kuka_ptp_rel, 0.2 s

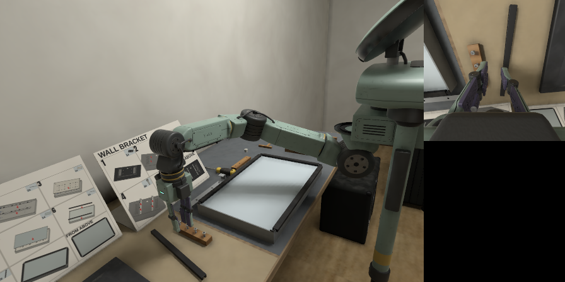R joints -18 110 -91 70 -71 97 97, 578 489 91, -1 -1 -100, 14 99 -1, 26. Torso joints 547. Base. Camera 109 886 548, 60 -73 -34, -79 -60 -9

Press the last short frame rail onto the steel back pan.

PTP_REL {A1 -4.21, A2 -1.27, A3 -1.60, A4 -6.19, A5 -1.12, A6 -0.27, A7 -0.77}
